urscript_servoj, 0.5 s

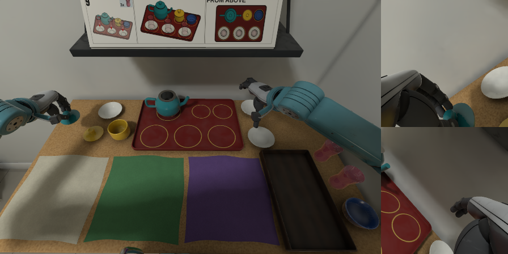R joints 51 47 -51 112 26 -63 47, 573 -203 112, 25 5 -97, 95 17 26, 96, tips 15 -31 112, 21 124 112, 4 125 113. L joints 19 61 -13 108 29 -55 42, 549 438 103, 27 6 -96, -94 -20 -28, 14, tips 15 -33 124, 21 -62 125, 4 -62 124. Torso joints 284. Base. Head 0 52. Camera 152 0 532, 61 0 -79, 0 -100 0
servoj([0.8928, 0.8180, -0.8908, 1.9624, 0.4565, -1.1037, 0.8231]) # right
rq_move(0) # right
set_thumb([0.015, -0.031, 0.112]) # right
set_index([0.021, 0.124, 0.112]) # right
set_middle([0.004, 0.125, 0.113]) # right
servoj([0.3274, 1.0568, -0.2191, 1.8788, 0.5117, -0.9563, 0.7369]) # left
rq_move(217) # left
set_thumb([0.015, -0.033, 0.124]) # left
set_index([0.021, -0.062, 0.125]) # left
set_middle([0.004, -0.062, 0.124]) # left
set_torso([0.284])
set_base([0.000, 0.000, 0.0000])
set_head([0.0013, 0.9086])

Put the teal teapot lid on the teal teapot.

set_thumb([0.015, -0.031, 0.111]) # right
set_middle([0.005, 0.125, 0.113]) # right
servoj([0.3951, 0.9878, -0.2689, 1.9104, 0.4446, -1.0205, 0.7425]) # left
rq_move(254) # left
set_thumb([0.016, -0.041, 0.121]) # left
set_index([0.020, -0.056, 0.123]) # left
set_middle([0.004, -0.061, 0.124]) # left
